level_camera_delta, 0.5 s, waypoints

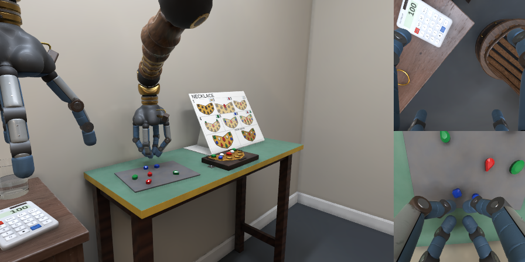R -168 262 909, 1 100 0, -99 1 13, 22, tips 0 -21 179, 21 1 179, 0 21 179, -21 0 179. L -283 101 380, 0 100 0, 78 0 63, 195, tips 0 110 179, 110 0 179, 0 -110 179, -110 0 179. Camera 323, 0 20 98, 100 0 0

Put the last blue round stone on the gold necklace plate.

R461501496500504501501t500500500i501500500m500501500r500500500 L500500500500500500500
